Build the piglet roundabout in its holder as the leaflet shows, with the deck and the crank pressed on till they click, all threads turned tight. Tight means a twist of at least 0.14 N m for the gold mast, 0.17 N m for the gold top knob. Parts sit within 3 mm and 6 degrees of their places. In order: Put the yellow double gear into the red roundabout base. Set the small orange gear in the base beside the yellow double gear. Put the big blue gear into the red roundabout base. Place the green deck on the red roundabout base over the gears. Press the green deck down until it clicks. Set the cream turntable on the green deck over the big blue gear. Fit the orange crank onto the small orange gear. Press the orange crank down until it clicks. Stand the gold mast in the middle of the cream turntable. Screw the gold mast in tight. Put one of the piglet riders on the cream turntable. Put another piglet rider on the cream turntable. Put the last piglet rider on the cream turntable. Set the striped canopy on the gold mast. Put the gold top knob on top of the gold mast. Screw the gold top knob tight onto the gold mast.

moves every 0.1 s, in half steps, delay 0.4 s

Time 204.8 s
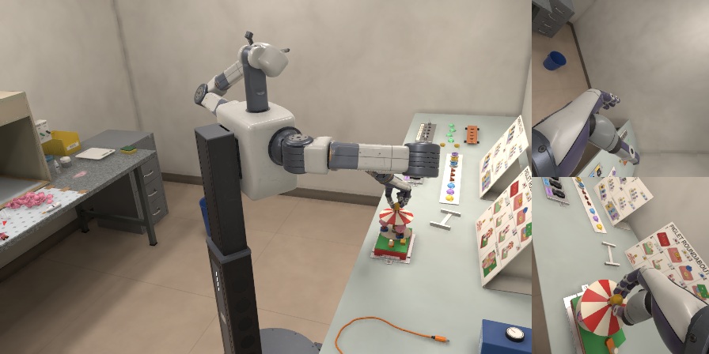C525 R606706620500600500598500520016t514532624i524563625m506563625r490540561l479540555e598626539 L509582743585497553549464420096t515512623i521394624m504394625r487393622l472396602e427620735

R501500503499624502500t502508498i498495498m500496498r500501499e498446598
R501500503498624499500t502507498l500501499e494462580
R501500503500622500500t502511497i499494498m500495498r499501499e495480554
R501500503502622501500t503515495i499491497m499492497r499501499
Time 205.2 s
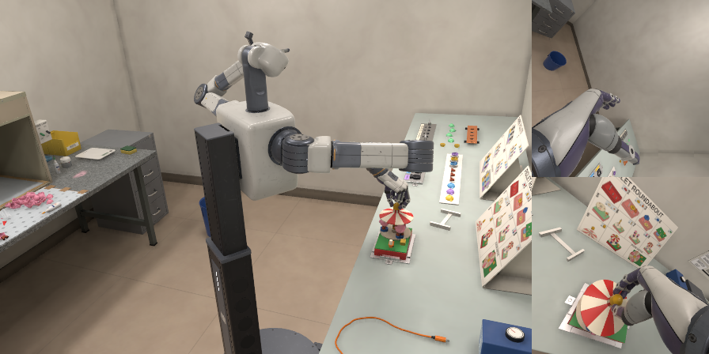C525 R606706620501600501583500444016t515531624i524562626m506563625r490541558l479541553e601631558 L509582743585497553549464420096t515512623i521394624m504394625r487393622l472396602e427620735

R502500501502624501500t503517495i498490497m499491497
R503500499501622503500t503518495r500501499e501524489
R503500499502620501500
R503500499502622501500t502517494m500493497
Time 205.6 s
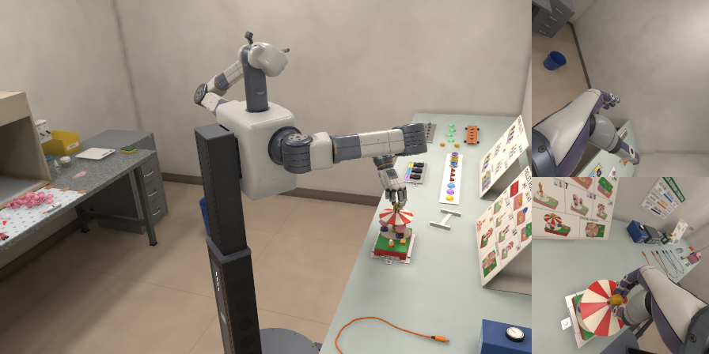C525 R606706620501600500519500402017t515531624i524563625m507563625r490542557l478542551e600624572 L509582743585497553549464420096t515512623i521394624m504394625r487393622l472396602e427620735

R501500498500620500500t502514495i499491497m500493497
R501500498502620501500t502512496i499492498m500494498
R501500498500620500500t502511497i499493498m500495498
R501500498503622499500
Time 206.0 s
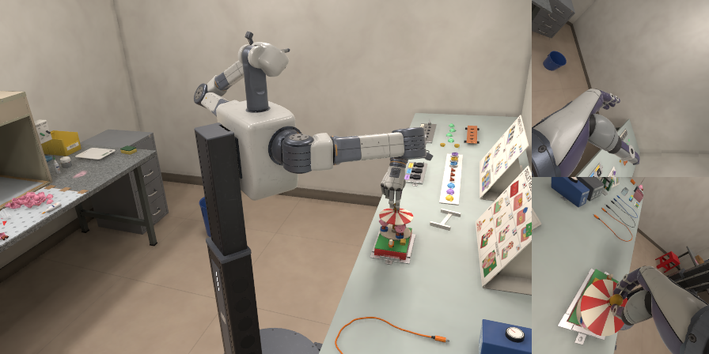C525 R606706620501600500443500418016t515532624i524563625m506562625r490543556l478542551e600628571 L509582743585497553549464420096t515512623i521394624m504394625r487393622l472396602e427620735

R499500497501622498500
R499500497503622499500
R499500497503624499500
R499500497503622499500
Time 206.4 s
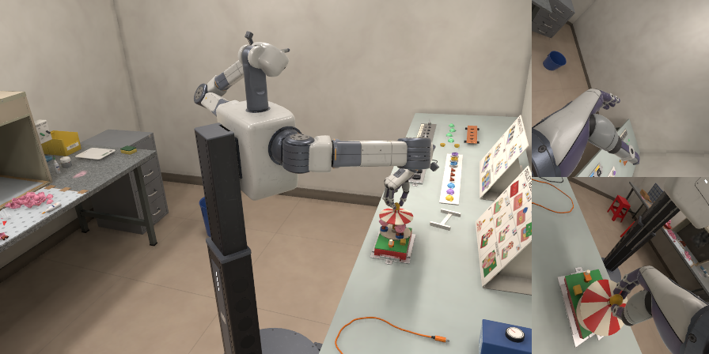C525 R607706620501600500402500482017t515531624i524563625m506563625r490543556l478542551e601631559 L509582743585497553549464420096t515512623i521394624m504394625r487393622l472396602e427620735

R499500497503612499500
R499500497503596499500
R498500499503572499500
R498500499501548498500
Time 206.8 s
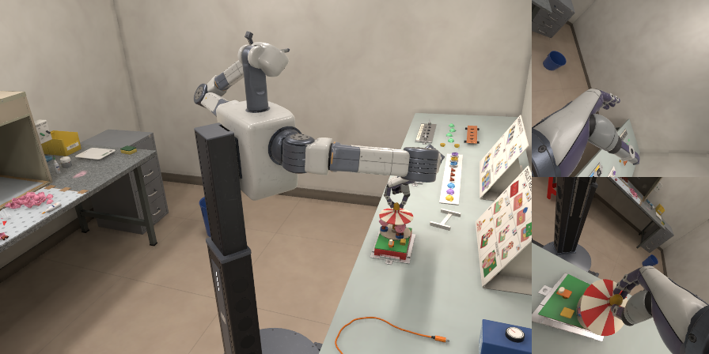C525 R607706620501600499418501558017t515531624i524563625m506563625r490543556l478542551e598631539 L509582743585497553549464420096t515512623i521394624m504394625r487393622l472396602e427620735

R498500499501524498500
R498500499500510500500
hold
hold
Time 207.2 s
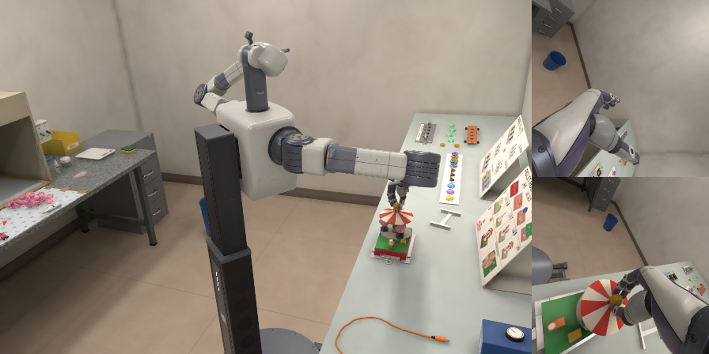C525 R607706619500600500470500595017t515531624i524563625m506563625r490543556l478542551e594627526 L509582743585497553549464420096t515512623i521394624m504394625r487393622l472396602e427620735

R498500499500502500500t502508498i499495499m500496499
Rt501503500i500498500m500499500
R499500497500500500500t500499500i500501500m500501500
R499500497500492500500t500497500i500503500m500503500
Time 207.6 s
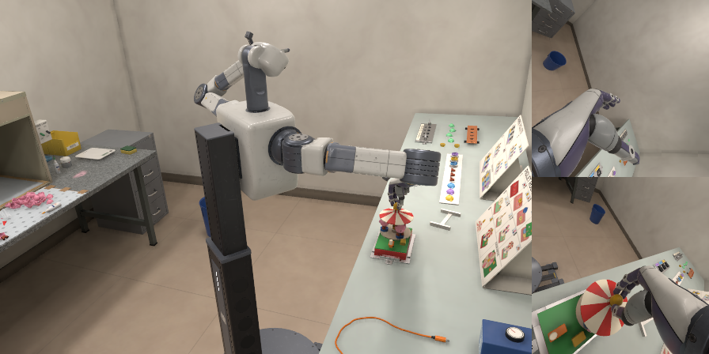C525 R606706619500600500481500598017t515531624i524562625m506563625r490543556l478542551e594626524 L509582743585497553549464420096t515512623i521394624m504394625r487393622l472396602e427620735

R498500499500474500500t500496500i500504500m500504500
R500500500500454500500
R502500501498426499500
R502502501498402499500i500502500r500500503l501498502
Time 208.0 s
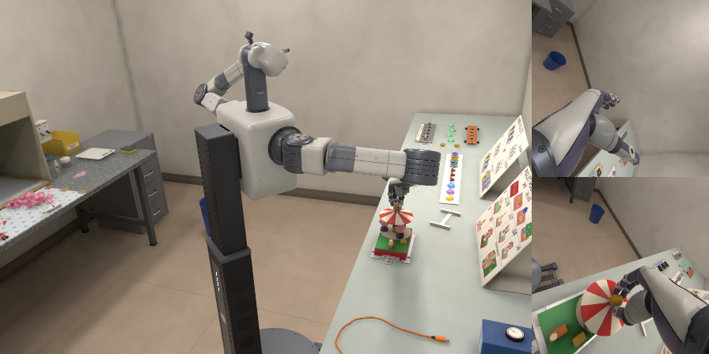C525 R606706619500600500481500598020t514530624i524564626m506564626r490543556l478542551e593625524 L509582743585497553549464420096t515512623i521394624m504394625r487393622l472396602e427620735

R501500503500388500500t501499500r500499504l501498503
R500500504500382500500i499501500r500497504l501498504
R501500503499382502500r500498505l500499505
R501500503497382501500r500500504
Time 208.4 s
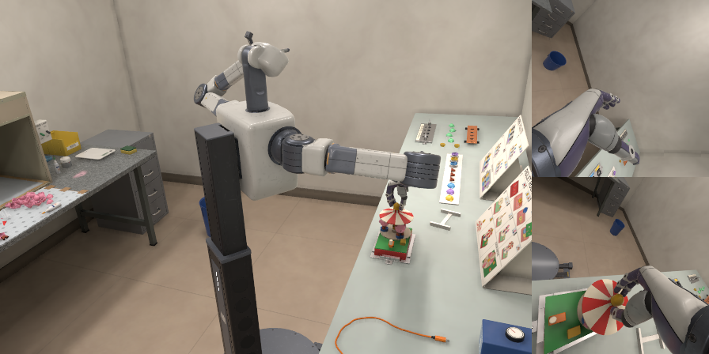C525 R606706619501600499449501586026t514526624i525567626m506568626r490543556l478542551e595629527 L509582743585497553549464420096t515512623i521394624m504394625r487393622l472396602e427620735

R501500503498382499500r500500504l500500503
R501500503498382499500e505488602
R500500500496382498500r500500502l500500502
R500500500496382498500
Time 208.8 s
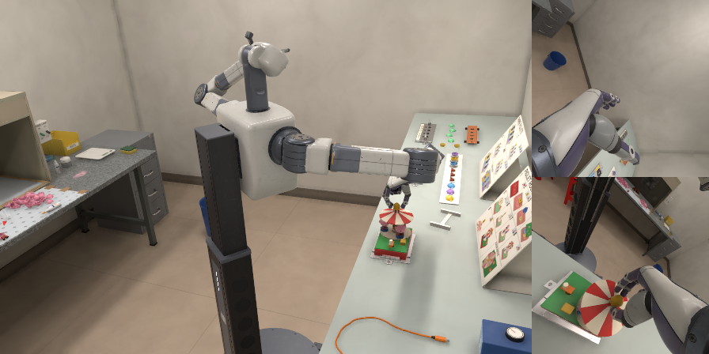C525 R606706619500600501404500528028t515526624i524569626m506568626r490540562l479539557e599633544 L509582743585497553549464420096t515512623i521394624m504394625r487393622l472396602e427620735

R500500500496382498500r500500501
R500500500498382499500
R502498501499382497500
R500500500499382497500
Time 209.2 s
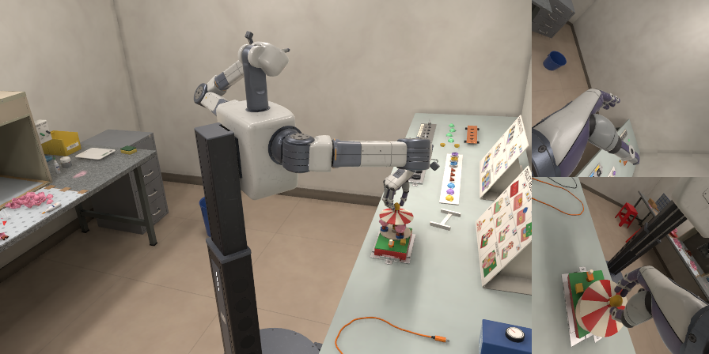C525 R606706620500600501411500454028t515526624i524569626m506568626r490540565l478539559e600632562 L509582743585497553549464420096t515512623i521394624m504394625r487393622l472396602e426619735

R499500502499380497500
R497500501498382499500e500460500
R500498500498382499500
R499498497498382499500
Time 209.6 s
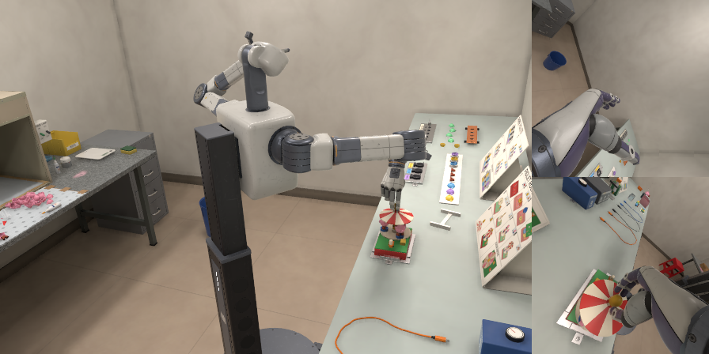C525 R606706620500600501467501406028t515526624i524569626m506568626r490540566l478539560e600629571 L509582743585497553549464420096t515512623i521394624m504394625r487393622l472396602e426619735

R499500497498384499500
R498500499499384502500
R499500497499384502500
R499500497500384500500e500478419
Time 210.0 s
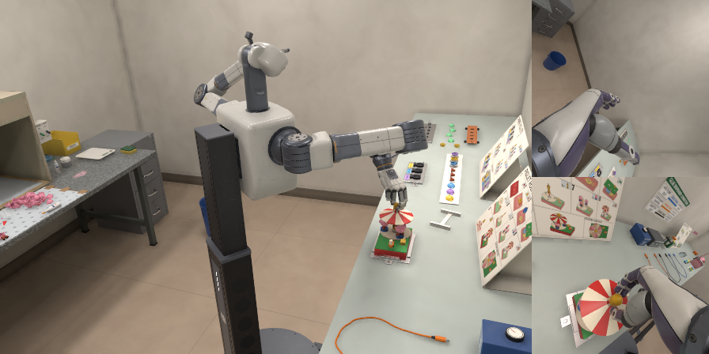C525 R606706620501600500542500409028t515526624i524569626m506568626r490540566l478539560e600622572 L509582743585497553549464420096t515512623i521394624m504394625r487393622l472396602e427620735

R499500497500384500500e497494399
R499500497500384500500e491518375
R501500498500382500500e482532362
R502500496500388500500t500505500i500494500m500494500e473542362
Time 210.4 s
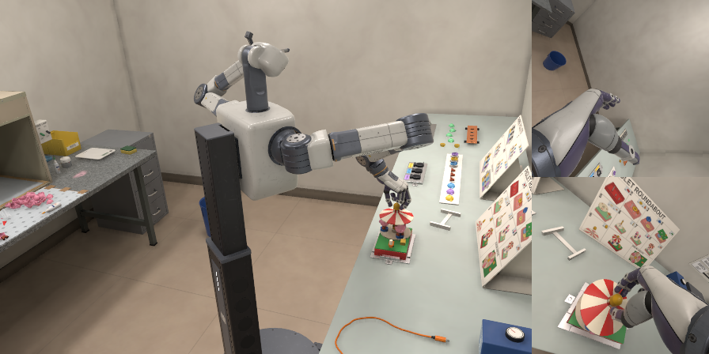C525 R606706620500600500593500464028t515526624i524569626m506568626r490540566l478539560e600615563 L509582743585497553549464420096t515512623i521394624m504394625r487393622l472396602e427620735

R504500497503408499500e472530393
R503498499503432499500i500497499m500500499e476524424
R502500501502458501500i500496499m500498499
R502500501502478501500t501508498i499493498m500495498r500500498l501500498
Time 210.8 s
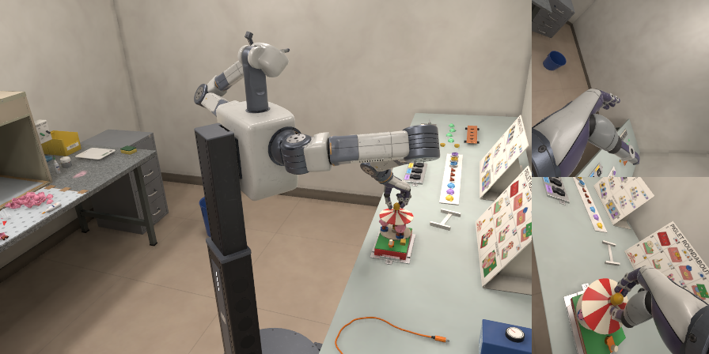C525 R605706619500600499592500538027t515526624i524568626m506568626r490540566l478539560e599616542 L509582743585497553549464420096t515512623i521394624m504394625r487393622l472396602e427620735

R500500500502496501500t501516495i499489497m500491497r500500497
R500500500502512501500t502522492i498487496m500489495r500500497l501500497
R498500499500536500500t502519493i498489496m500491496r500500497
R500500500500562500500i498488496m500490496r500500497l501500497
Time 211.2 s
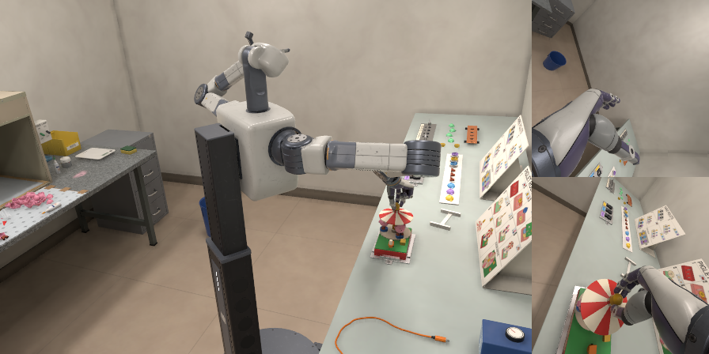C525 R606706619501600500568500573018t515531624i524564626m506564625r490540566l478539559e595621527 L509582743585497553549464420096t515512623i521394624m504394625r487393622l472396602e427620735

R499500502500590500500t502517495i498489497m500491497r500500497
R499500502500608500500t502516495i498490497r500500497l500500498e526528588
R499500502500620500500t502515495m499492497r500501497l500500498e527520609
R501500503500622500500t502512496i498492497m499493497l500501498
